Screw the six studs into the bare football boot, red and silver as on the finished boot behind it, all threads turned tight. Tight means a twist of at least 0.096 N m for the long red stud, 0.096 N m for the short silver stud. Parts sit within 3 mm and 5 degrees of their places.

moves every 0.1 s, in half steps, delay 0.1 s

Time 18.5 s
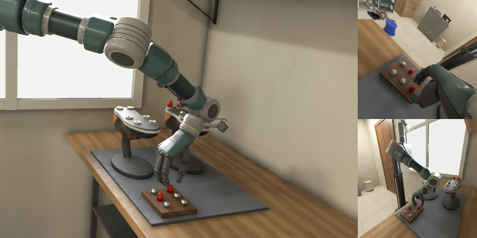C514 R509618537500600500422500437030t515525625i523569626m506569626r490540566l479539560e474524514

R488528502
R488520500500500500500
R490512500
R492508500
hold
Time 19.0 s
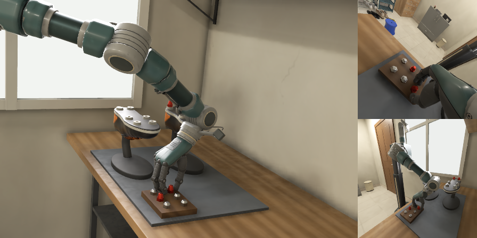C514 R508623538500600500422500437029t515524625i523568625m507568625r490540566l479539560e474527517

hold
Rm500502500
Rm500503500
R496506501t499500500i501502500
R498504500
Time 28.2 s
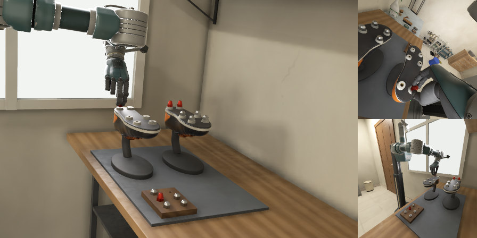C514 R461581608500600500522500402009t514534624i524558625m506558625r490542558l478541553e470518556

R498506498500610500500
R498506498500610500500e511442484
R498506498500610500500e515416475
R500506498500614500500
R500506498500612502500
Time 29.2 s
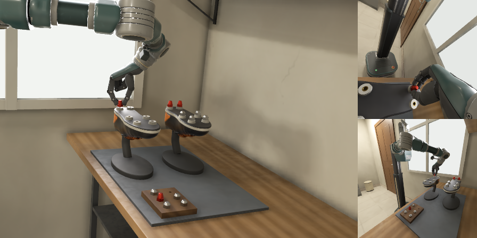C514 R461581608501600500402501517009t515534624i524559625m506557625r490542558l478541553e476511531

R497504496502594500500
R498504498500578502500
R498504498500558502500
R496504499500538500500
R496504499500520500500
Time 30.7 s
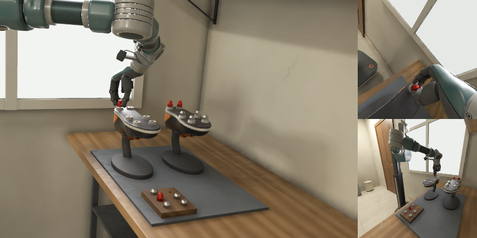C514 R461582608501600500418501558015t515531624i524563626m506560625r490542558l478541553e476509520

R494498499498386500500t500497500m501508500l501497503
R496498501500384500500i500501500m501502500r500498504l501498504
R496500501500384500500r500498504
R496500501498386498500m500498500r500499504
R498498498498386498500l500500502e476486578
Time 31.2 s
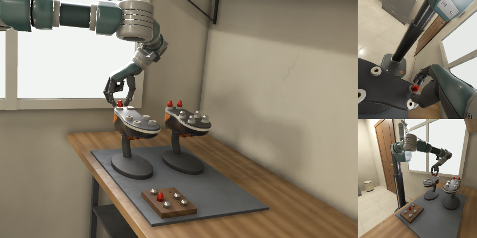C514 R461582608499600501408500461026t515527624i524567625m507568625r490540563l479539557e474512544

R498498500500384498500r500500502
R498498500500384498500r500500502l500500502e477458551
R498500500500386498500
R498496500500386498500
R498498498500386498500e493468507
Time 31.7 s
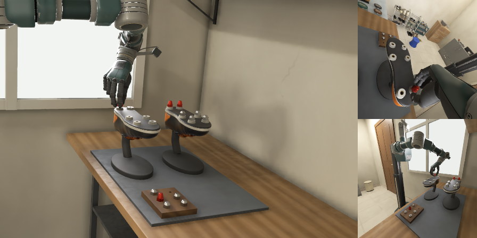C514 R461582608499600500487500401025t515527624i524567625m506567625r490540566l478539559e468505559

R498498500500384498500
R496500501500386500500
R496500499500386500500
R498498498500386500500e515482452
R498498500500386500500
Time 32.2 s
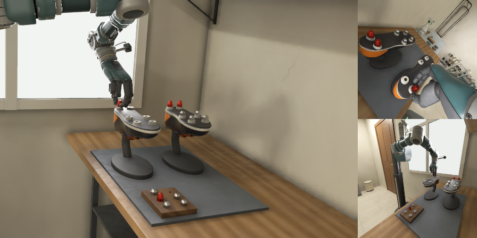C514 R461582607499600500579501439025t515527624i524567625m506567625r490540566l478539560e469497556

R498500500500386498500
R496498501500386498500
R494498499500386500500e523510388
R496498501502388502500e520530372
R500500498502392502500e512540371
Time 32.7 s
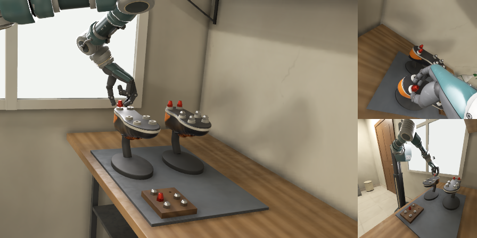C514 R460582608500600499593501537025t515527624i524567625m506567625r490540566l478539560e474494535

R500500500502402500500e504540391
R500498502502414500500e498530417
R500498502502436500500e496518448
R500498502502456500500
R498500500502478500500
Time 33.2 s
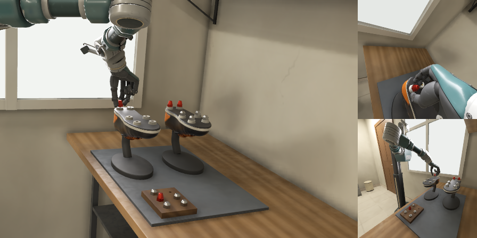C514 R461582607500600499536501593025t515527624i524567625m506567625r490540566l478539560e475502512

hold
R498498500500500502500
hold
R498500500500500500500
R498500498
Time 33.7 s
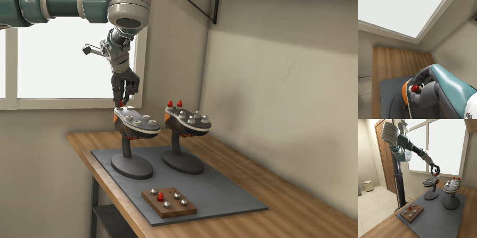C514 R461582608500600500526500596025t515527624i524567625m506567625r490540566l478539560e474501510

Rt500502500i500498500m500499500
Rt500504500i500495500m500496500
hold
R498500500500502500500t500504500i500495500m500496500
Rt500504500i500495500m500496500
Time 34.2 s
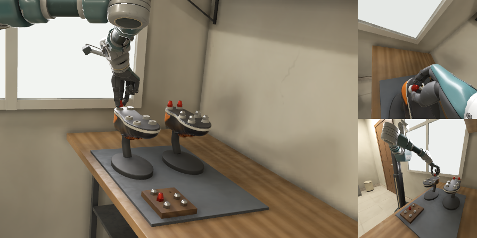C514 R461582607500600500526500597019t515530624i524563625m506564625r490540566l478539560e474501510

R498500500500504500500i500495500m500496500
R498500500500508500500t500499500i499500500m500496500
R496500501500518498500i499501499m500496500
R496500499498532498500t501504499i499496499m500500499
R496500499498552500500t501510498i500493499m500499499r500500498l501500498
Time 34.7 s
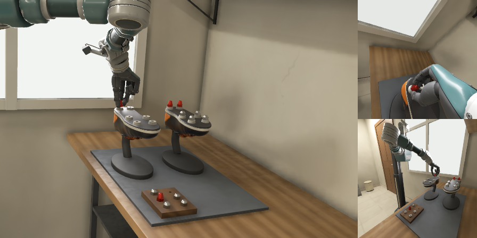C514 R461582608500600500533500594015t514530624i523561626m506559625r490540566l478539560e474502511

R496500501500570500500t502514496i499492498m499496498r500500497
R496500501500588500500t502512497l501501497
R496500503500600500500t503512497i498492498m500495498r500500497e504512587
R498502502500606500500t503513496i498491497m500495498r500500497l501500497
R498500502500608498500r500500497l500500498
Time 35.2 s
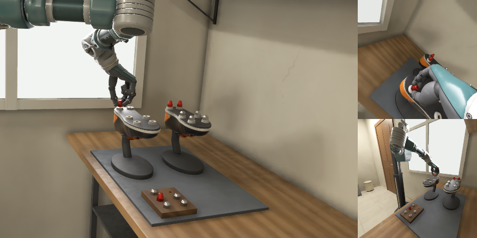C514 R461582607499600500585501553012t514533624i524560626m506559625r490540563l479540557e476506524

R498502500498608498500i499493497r500500497l500500498
R498502500498608500500t504514496r500501497l500500498
R498502500498608500500
R498502500498608500500m500497499r500501497l500501498
R500500500498608500500
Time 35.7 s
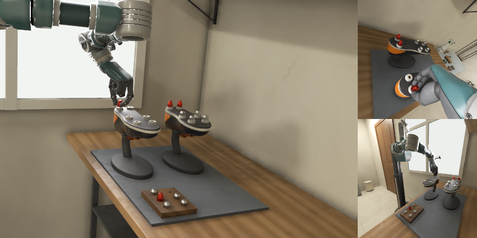C514 R461582607500600500588500452011t513532624i524559625m506558625r490541558l479540553e472515550

R500500500500608500500
R500502500500608500500t505514496r500501499l500501499
R500502500500608500500
R500500500500610500500
R500500498500610502500
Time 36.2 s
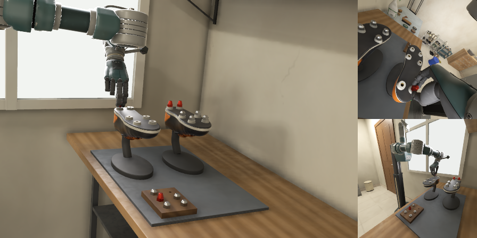C514 R461582608500600500520500402012t513532624i524559625m506559625r490542556l478541551e469519556

R500500498502610502500
R500502498502608500500
R500502498500608500500
R500502498500610502500e520438457
R500500498502610502500e523394451
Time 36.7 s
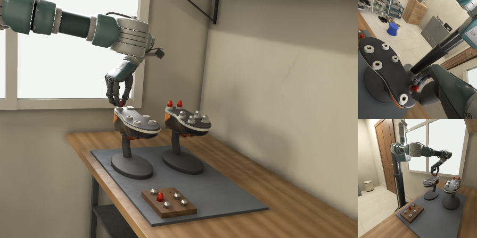C514 R461582608501600500431500428012t514532624i524559625m506559625r490542556l478541551e471524550

R502500498502612500500
R499500496502612502500
R499500496502610502500t505514496i498492497r499501499
R500500498502610502500
R500500498502608500500
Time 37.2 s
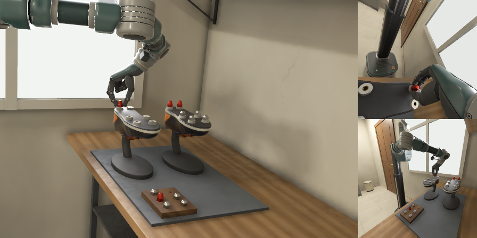C514 R461582608500600499401501517012t514532624i524559625m506559625r490542556l478541551e476510531

R500500498502596500500e497478421
R498500498502580500500
R498500498502558502500
R498500498502538502500
R498500498502520500500
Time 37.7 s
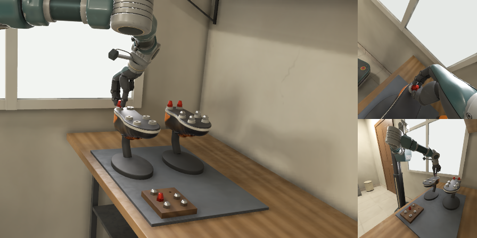C514 R461582607500600499441501581012t514533624i524560625m506559625r489543556l478541551e475505514

hold
hold
R498500500502498500500t505510497i499492498
R498500500502494500500t502504499i499497499m500498499
R498500498500482498500t499500500i500501500m500501500
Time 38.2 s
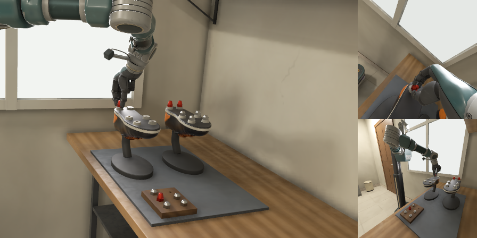C514 R461582607500600500448500585012t514533624i524560625m506559625r489543556l478541551e475504513

R496500499500466498500t499499500i500501500m500502500
R496500501500442500500t500498500i500501500m500502500
R498500500500420500500t500497500i500502500m500502500
R498500500500400500500t500495500i500505500m500505500r500499501l500500501
R498500500500390500500t500496500i500505499m500506500r500498504l500499504
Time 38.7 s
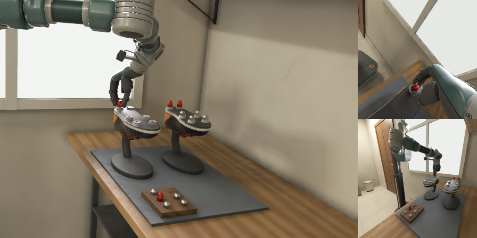C514 R461582607500600500418501558017t514531624i524563626m506562625r489543556l478541551e476509520

R496500501500386500500t501497500m500506500l500499503e493508603
R496498501500386498500t501499500i500501500m500502500r500499507l501498505
R498496500500384498500l501500503
R498498498500384498500m500499500r500500504l500501503
R498500498500386498500m500499500r500500502l500500502
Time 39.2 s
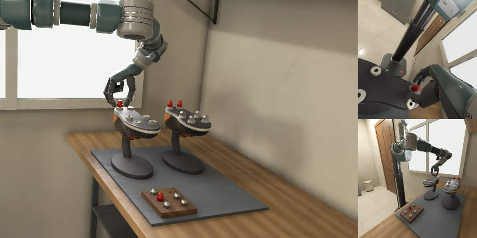C514 R461582608500600501408500461026t515527624i524568625m506568625r490541563l478540557e474511545

R500498500500386498500r500500502e477482561
R500498500499384496500
R500498500499384496500l501500501e480458543
R498498500500386498500l501500501
R498496500500386498500e490458512
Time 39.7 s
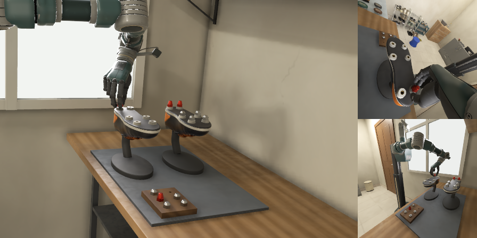C514 R461582608499600501487501401026t515527624i524567626m506567625r490541566l478540559e468506559

R498500498500386498500
R500498498500386498500l500499500
R498498500500386500500
R496498501500386500500
R496500501500386498500
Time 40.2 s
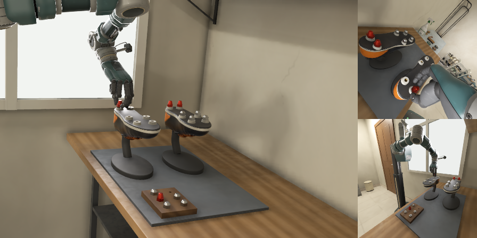C514 R461582608499600500579501439026t515527624i524567626m506567625r490541566l478539559e468496556

R498498500500386498500
R496498501500386500500e526502403
R496498499500386500500e530526378
R498500498500386500500e523542367
R500500498502388500500
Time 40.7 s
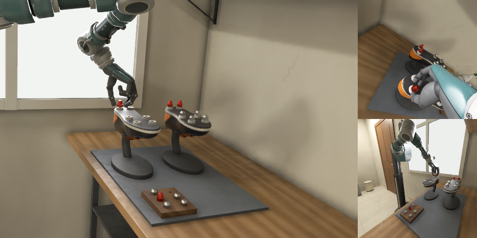C514 R461582608499600499593501537026t515527624i524567626m506567625r490541566l478539559e474494535

R500498500502398500500e502538392
R498496502502414500500e498534417
R500498502502438500500
R500498502502460502500e497506472
R500500500502480502500
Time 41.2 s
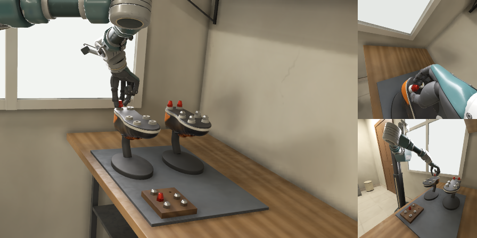C514 R461582607501600499535500594026t515527624i524567626m506567625r490541566l478539559e475501512

hold
R498498500500500500500
hold
hold
R498500498t500503500i500496500m500498500
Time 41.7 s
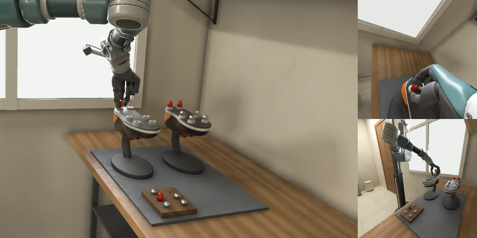C514 R461582608500600500526500596026t515527624i524567626m506567625r490541566l478539559e474502510

Rt500505500i500494500m500495500
R496500499i500494500
R494500499500502500500t500504500i500494500m500495500
R494500501500504500500t500504500i500494500m500495500
R496498501500510500500t500499500i500499499m500495500
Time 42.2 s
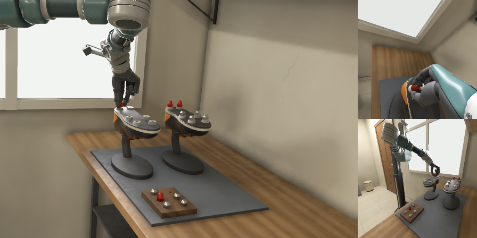C514 R461582607500600500527500596016t515531624i524561626m506562625r490541566l478539559e474502510

R496500499500520500500m500495500
R496500499500532500500t501503499i499496499m500500499
R496500499498552500500t501508498i499493499m500498498r500500499
R496500499498572500500t502513497i498491498m500495497r500500497l501501497
R496500501500590498500t502513497m500493498e507512570
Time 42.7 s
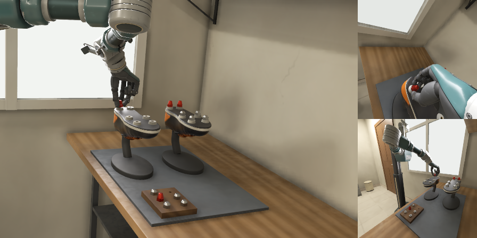C514 R461582607499600500550501587013t514531624i524559626m506560625r490541566l478539559e475505513

R496500501500602498500t503513496i498491497m500493497r500500497
R496500501500606500500r500500497l501501498
R498500500498608500500t503513496l501500498
R498500500498608500500r500500497l500500498e488520596
R496500501498608500500
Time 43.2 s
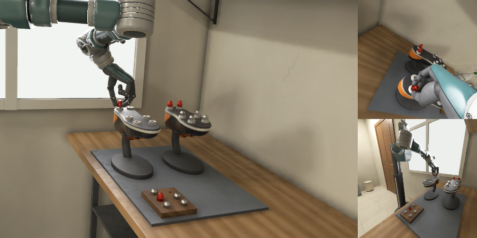C514 R461582607499600501599501516012t514532624i524559626m506559625r490541561l479540555e475509535

R496500501498608500500t503514496m499495498r500501497l500500498
R498500500498608500500
R498500500498608500500r500501497l500501498
R500500500500608500500
R500500498500608500500
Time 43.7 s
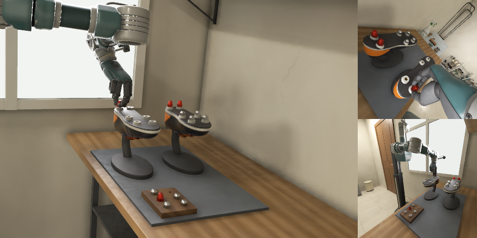C514 R461582607499600500569500427012t514532624i524558626m506559625r490541558l478540552e471517552

R498500498500608500500r500501499l500501499
R498500500500608500500
R500500498500606500500e500434512
R500500498500606500500
R500498498500610498500m500497499r500501500
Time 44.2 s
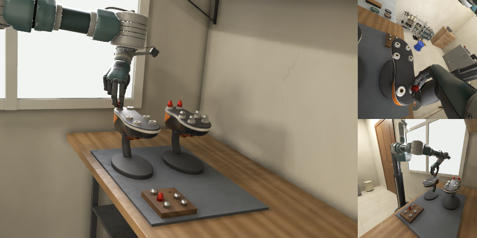C514 R460582607499600500480500402011t514532624i524558626m506557624r490542556l478542551e470515556

R500500498502610500500
R500500498502608500500
R498500498502606500500e520480435
R498500498500606500500
R500498498500608500500
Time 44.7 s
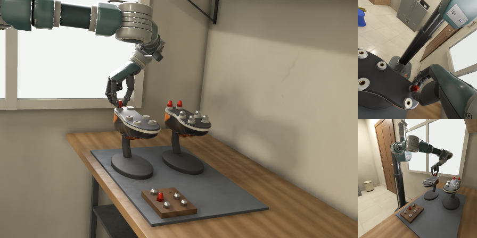C514 R461582608500600500407500462011t513532624i524558626m506558625r490543556l478542551e474512544

R500500498502608500500
R500500498502608500500
R498498498502604500500
R498498498502592500500t505513496i498490496
R498498498502576498500
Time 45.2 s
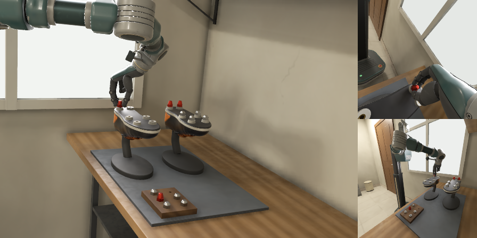C514 R461582608499600499416500555011t513533624i524559626m506559625r490543556l478542551e476509521

R496498499502554498500
R496498499504536497500e496478480
R496498499502518498500
Rt504511497i498490497m500497499
Rt504509498i498491497
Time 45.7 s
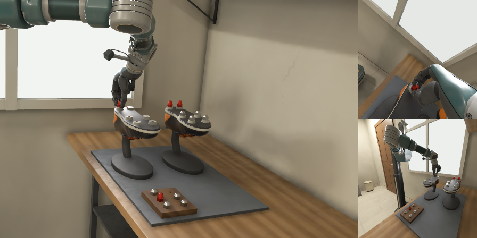C514 R461582608500600500449500586011t514533624i525559626m506559625r490543556l478542551e475504513

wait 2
Rm500498499
R498498498500498500500t502505499i499496499m500499500
R498498498500496500500t500501500i501500500m500499500
R498500498500488500500t500499500i500501500m500501500
R496500499500474500500t500498500i500501500m500502500
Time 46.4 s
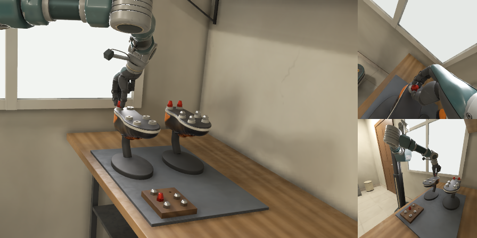C514 R461582608500600500448500585013t514532625i525560626m506560626r490543556l478542551e475504513

R496500499500454500500t500497500i499502500m500502500
R496500501500430498500t500497500i500502500m500503500
R496500501500410498500t501495500i500507499m500507499r500498503l500499503
R496500501500394500500t501497500i499506499m500507499r500497504
R496498501500388500500i499504499m501505499r500498507l501498506
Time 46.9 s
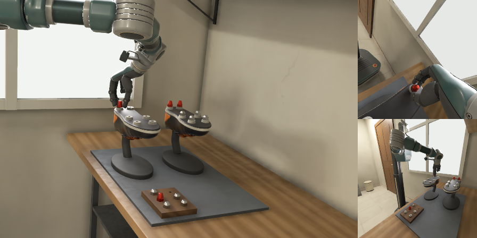C514 R461582607501600500413501550021t514528625i525564626m506564626r490543557l478541552e476509522

R496498501500386500500i499500500m501501500l501499503
R498498500500384498500m500499500r500500504l500500503
R498500498498384498500l500500502e478494596
R498500498497384496500t500501500r500500502
R498498500499386496500r500500502
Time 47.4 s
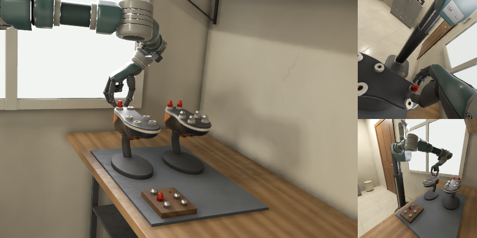C514 R461582607499600501413500452027t515526625i524567625m506568625r490540564l478540557e473511546

R498498500500386498500l501500501e478484557
R498498498500384498500e478458547
R498500498500384498500
R500498500500384498500l500499501
R498500500500386498500e494466503
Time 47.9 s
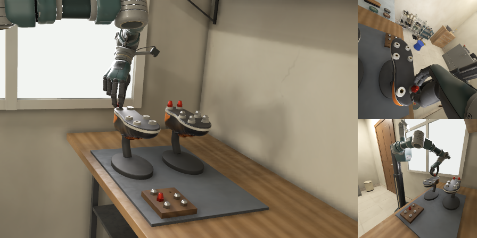C514 R461582607499600500497500400026t515527625i524567625m506568625r490540566l479540559e468504560

R498498500500386498500
R496498501500386498500
R496498499500386500500e514482459
R498498498500386500500
R498500500500386500500
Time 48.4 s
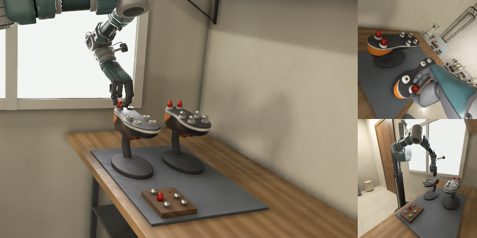C514 R461582607500600500585500447026t515527625i524567625m506568625r490540566l479539560e469496555

R496500501500386500500
R496498501500386500500e523504398
R496498501502386500500e523526377
R498498498502386500500e517538366
R500498498502394500500e507538378
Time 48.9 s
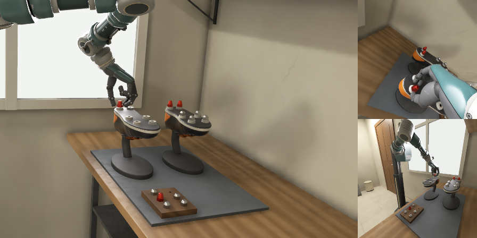C514 R460582608499600499589501546026t515527625i524567625m506568625r490540566l479539560e474495532

R500498500502406500500e500532404
R500498502502426500500e497528431
R500498502502448500500
R500500502502470500500
hold
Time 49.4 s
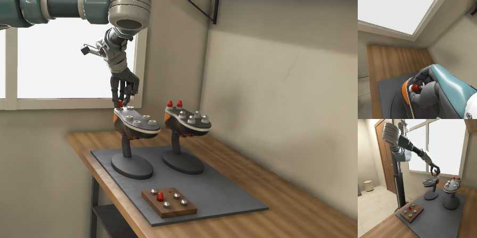C514 R461582607500600499532500595026t515527625i524567625m506568625r490540566l479539560e474502511

R498500500500498502500
R498498498
R498498498500500500500
hold
Rt500506500i500495500m500496500
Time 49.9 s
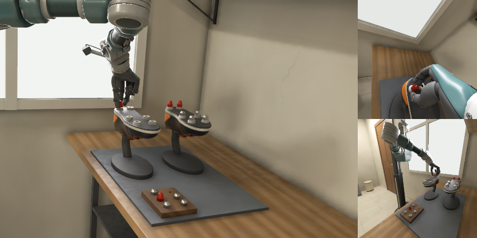C514 R461582607500600500526500597026t515527625i524567625m506568625r490540566l479539560e474501510

hold
Rt500506500i500494500m500496501
R496500501500502500500t500505500i500494500m500496501
R496500501500504500500t500500499i500496500m500495500
R496500499500506500500t500500499i500500499m500494499
